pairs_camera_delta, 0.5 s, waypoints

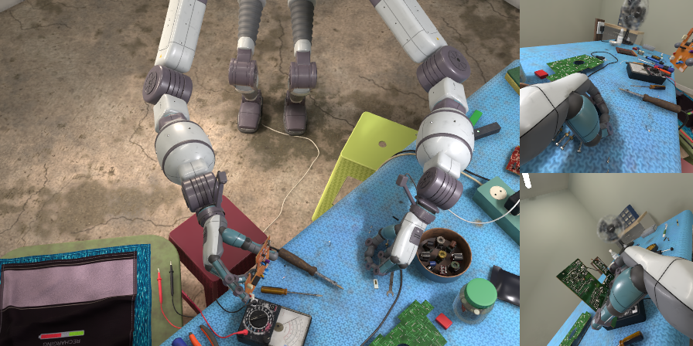R -9 224 1368, 83 54 -14, -50 62 -61, 72, tips 20 -7 154, 22 120 155, 7 51 138. L 267 217 1546, -67 41 61, 0 -83 56, 0, tips 25 -46 133, 28 -65 135, 9 -55 84. Camera 1397, 0 -56 -83

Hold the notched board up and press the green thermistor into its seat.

R: position x=+0 y=+0 z=+1 rotation rx=+0.1 ry=-0.2 rz=-0.3 grip=-15 thumb thumb_x=+2 thumb_y=+32 thumb_z=+3 index index_x=+1 index_y=-34 index_z=+1 middle middle_x=+0 middle_y=+1 middle_z=+1 | L: position x=-2 y=-1 z=-2 rotation rx=-0.3 ry=-1.7 rz=+1.1 thumb thumb_x=-1 thumb_y=+0 thumb_z=+0 index index_x=+0 index_y=+2 index_z=-1 middle middle_x=+0 middle_y=+0 middle_z=+0
